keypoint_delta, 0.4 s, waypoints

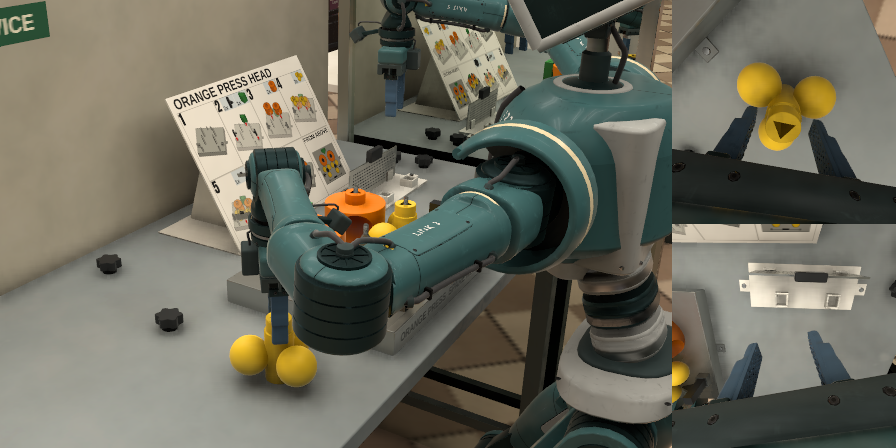R 119 438 1576, 0 100 -1, 29 1 96, 52. L -71 556 949, 0 100 1, 14 1 -99, 58. Base. Camera 644, 0 40 92, 100 -1 0

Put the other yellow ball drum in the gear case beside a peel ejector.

R500500500 L500500500494500544506500456 B500500500
